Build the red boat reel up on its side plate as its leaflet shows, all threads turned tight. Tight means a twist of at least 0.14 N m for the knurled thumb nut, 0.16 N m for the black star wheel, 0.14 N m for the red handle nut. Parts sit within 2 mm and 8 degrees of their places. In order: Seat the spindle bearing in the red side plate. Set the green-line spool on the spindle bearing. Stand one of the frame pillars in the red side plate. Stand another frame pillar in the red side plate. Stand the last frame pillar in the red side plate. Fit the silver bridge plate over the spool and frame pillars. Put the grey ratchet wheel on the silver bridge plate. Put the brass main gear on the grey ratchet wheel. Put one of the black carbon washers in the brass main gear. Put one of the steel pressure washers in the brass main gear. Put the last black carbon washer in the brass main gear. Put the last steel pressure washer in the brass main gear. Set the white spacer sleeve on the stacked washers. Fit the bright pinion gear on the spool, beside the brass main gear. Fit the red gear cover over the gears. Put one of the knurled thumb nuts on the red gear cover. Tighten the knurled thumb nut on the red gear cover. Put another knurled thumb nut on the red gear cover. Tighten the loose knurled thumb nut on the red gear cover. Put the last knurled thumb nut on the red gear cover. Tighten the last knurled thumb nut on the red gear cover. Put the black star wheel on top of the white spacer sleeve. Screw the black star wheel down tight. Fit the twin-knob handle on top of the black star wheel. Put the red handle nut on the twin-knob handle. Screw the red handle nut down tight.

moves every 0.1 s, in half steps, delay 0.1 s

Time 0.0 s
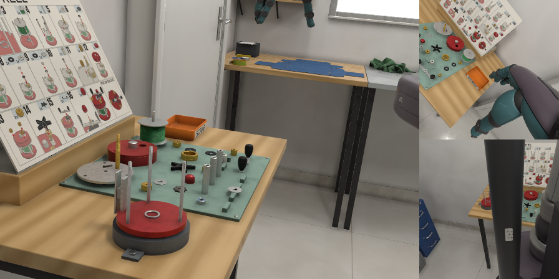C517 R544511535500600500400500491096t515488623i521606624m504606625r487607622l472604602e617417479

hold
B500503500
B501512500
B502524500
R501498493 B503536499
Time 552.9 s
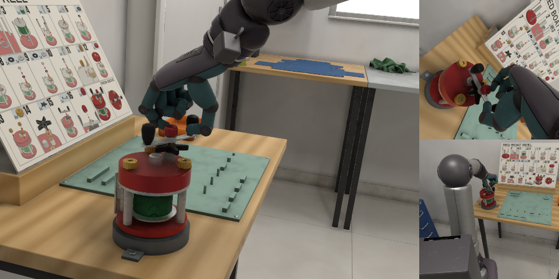C517 R492548416506597523404500527011t517529606i518565607m507544574r490540566l479539560e600465402

R466498472
R485498456
R503498452i500501500
R520498455t505502498
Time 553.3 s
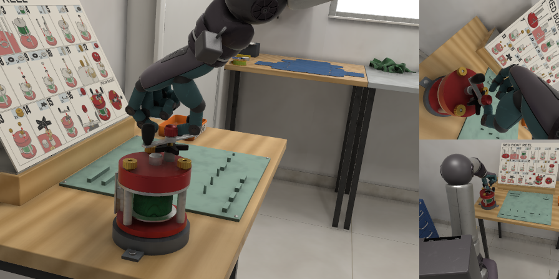C517 R489548413507597523404500527013t513526608i518565608m507544574r490540566l479539560e595467402

R533498476
R544500507
R537498531t499500500
R521498547
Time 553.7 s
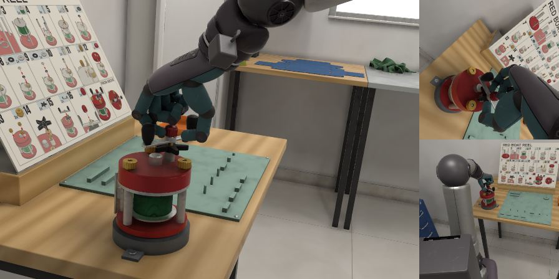C517 R492548409505597523404499526013t518528606i518567608m507544574r490540566l479539560e599466401

R504500558
R484502549i500493498e480506517
R467500521i500493498
R459500493i500498500
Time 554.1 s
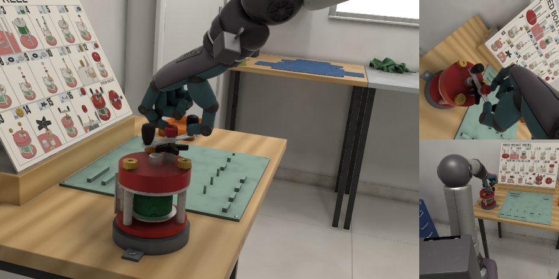C517 R492548416506597523404500527012t517528606i518566607m507544574r490540566l479539560e600465402

R468498470i500500501
R485498456
R503498452t502502500i500501500
R520498455t505503499
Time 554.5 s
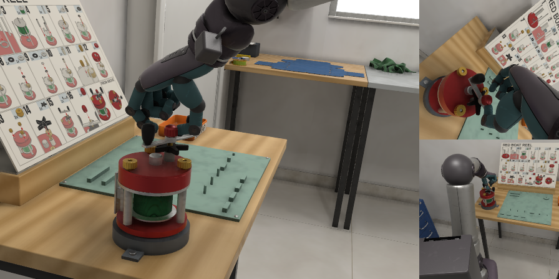C517 R489548413507597523404500527014t513526608i518565608m507544574r490540566l479539560e595467403

R533498476t506504498
R544500507t502501499
R537498531t500500499
R521498547t499499500
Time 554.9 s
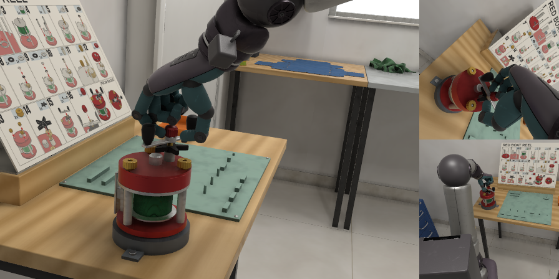C517 R492548409506597523404499526012t519529606i518567608m507544574r490540566l479539560e598466402

R504500558t499499500
R486502551i499493498
R469500522i500493498
R459500493i500498499
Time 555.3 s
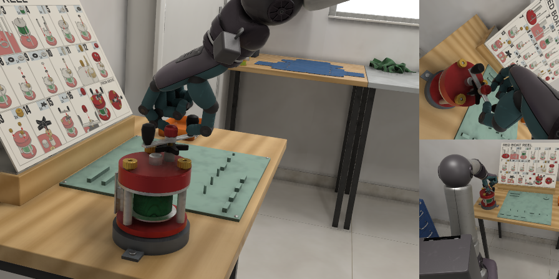C517 R492548416506597523404500527012t518528606i517566608m507544574r490540566l479539560e600465403

R466500472i500501500
R485500456
R503498455
R519498459t504503499
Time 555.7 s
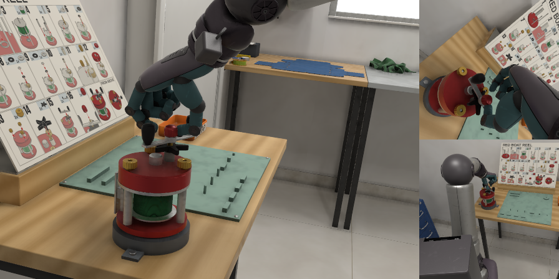C517 R489548413507597523404500527014t514526608i518566607m507544574r490540566l479539560e595467403

R526498483t504504498
R528498511t501502499
R518496524t500500499
R504498524t499499500
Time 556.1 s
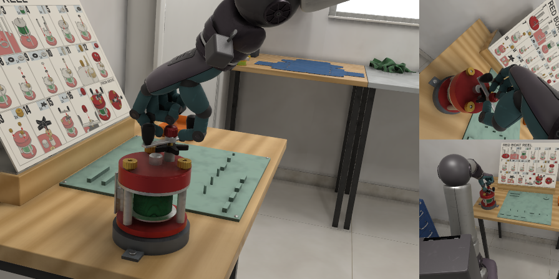C517 R491548410506597523404500527011t518529606i518566607m507544574r490540566l479539560e598466401

R497500517
Ri500498500
hold
hold
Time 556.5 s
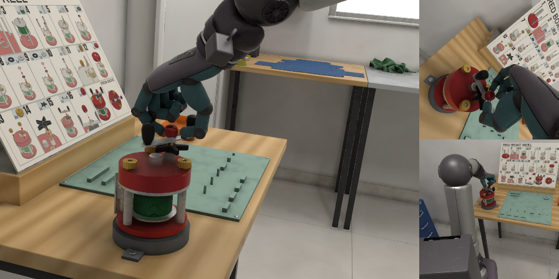C517 R491548412506597523404500527012t517528606i518566608m507544574r490540566l479539560e598466402

R501498501
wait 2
R508498509
R513498516
R506498525
R490498527
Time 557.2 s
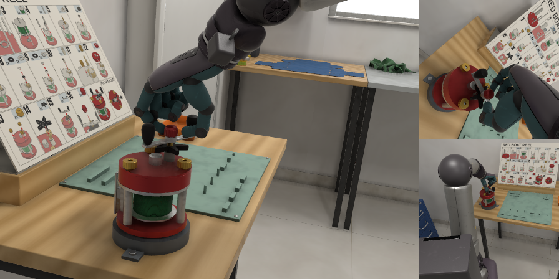C517 R492548413506597523404500527011t517528606i518565608m507544574r490540566l479539560e599466402

R474500511
R468500487
R479500465
R495498452
